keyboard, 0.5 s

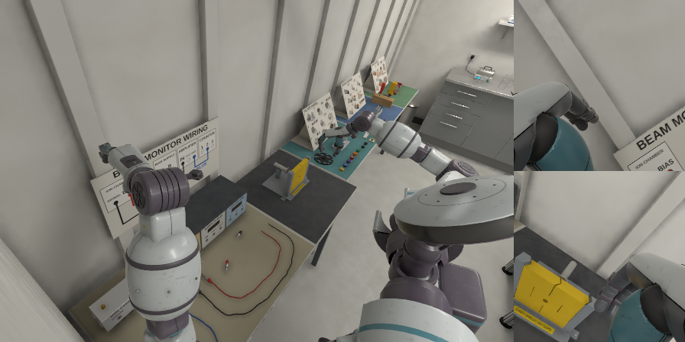R 455 837 1212, 0 100 1, -81 -1 59, 52, tips 21 22 153, 30 94 155, 6 95 154. L -292 503 541, -39 85 36, 62 53 -57, 119, tips 21 14 152, 30 -130 154, 6 -130 154. Base. Camera 1113, 5 64 77, 100 -9 0

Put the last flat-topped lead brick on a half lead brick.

R> d7 r4 s1 j1
